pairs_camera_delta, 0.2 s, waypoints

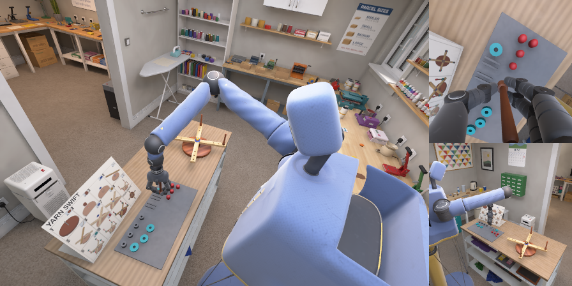R -310 273 1107, -11 75 65, 99 0 16, 7, tips 0 -15 175, 15 16 178, -15 13 177. Base. Camera 1093, 13 -75 -65

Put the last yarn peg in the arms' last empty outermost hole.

position x=+26 y=-31 z=+36 rotation rx=+0.1 ry=+0.3 rz=-0.3 grip=-7 thumb thumb_x=+0 thumb_y=+17 thumb_z=-7 index index_x=+0 index_y=-18 index_z=-7 middle middle_x=+0 middle_y=-11 middle_z=-4
